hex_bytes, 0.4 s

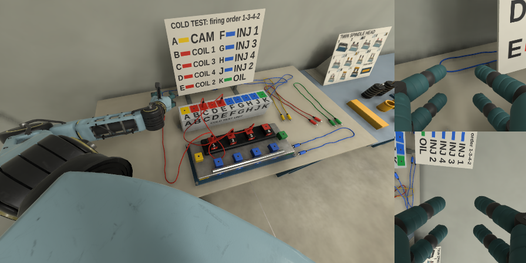R 453 153 227, -33 21 92, -16 -97 16, 30, tips 19 -23 131, 19 23 131, -19 23 131, -19 -23 131. L -152 444 470, -2 43 90, 100 7 -1, 29, tips 19 23 131, 19 -23 131, -19 -23 131, -19 23 131. Base. Head 25 58. Camera 1391, 0 85 53, 100 0 0

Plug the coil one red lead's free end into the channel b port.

800800800800800800BB18008008008008008008008008008008008005057117C17E089C753BBB800800800800800800800800800800800800800800800800800
